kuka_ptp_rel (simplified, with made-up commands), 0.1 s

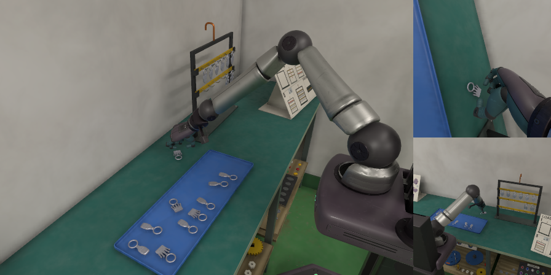R joints 33 61 33 83 -77 9 8, 699 -95 825, 19 -33 -93, 84 55 -2, 22, tips 16 22 106, 17 73 107, 6 44 74, -10 40 66, -22 39 60. Torso joints 674. Base. Camera 148 719 1496, 40 -74 -54, -89 -46 -1

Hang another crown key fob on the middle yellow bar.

PTP_REL {A1 1.93, A2 2.82, A3 3.66, A4 -1.09, A5 0.65, A6 1.89, A7 -5.49}
GRIP(21.4)
